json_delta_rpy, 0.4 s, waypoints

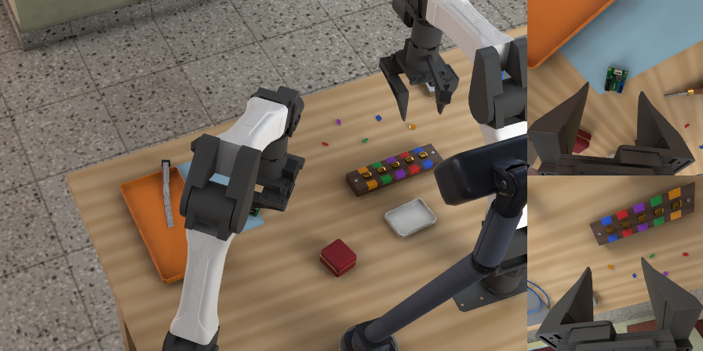R 399 -294 114, -8 4 -100, 7 100 4, 75. L 375 81 54, 0 0 -100, 76 -65 0, 75. Camera -565 448 1371, 57 -24 -78, -36 -93 3

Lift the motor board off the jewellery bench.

{"left": {"position": {"x": -1.2, "y": -3.7, "z": -3.0}, "rotation": {"roll": 0.4, "pitch": 0.4, "yaw": -2.2}}}
